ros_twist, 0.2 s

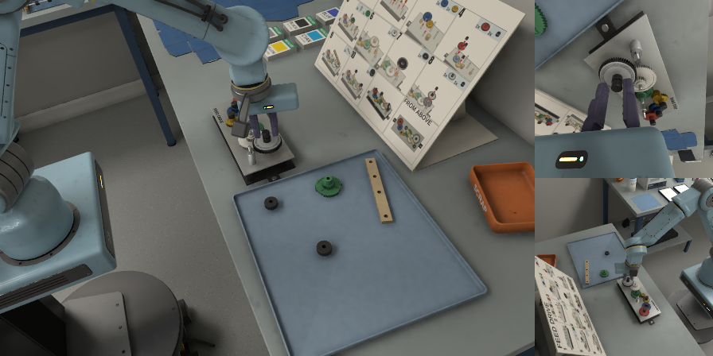R 541 -93 84, 1 1 -100, -94 34 -1, 22. Base. Camera 396 -674 589, 16 67 -73, 92 -36 -12

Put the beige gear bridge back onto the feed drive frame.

twist: {linear: {x: -0.005, y: 0.000, z: 0.016}, angular: {x: 0.00, y: 0.00, z: 0.00}}
gripper: {position: 0.029}
cmd_vel: {linear: {x: 0.000, y: 0.000}, angular: {z: 0.00}}
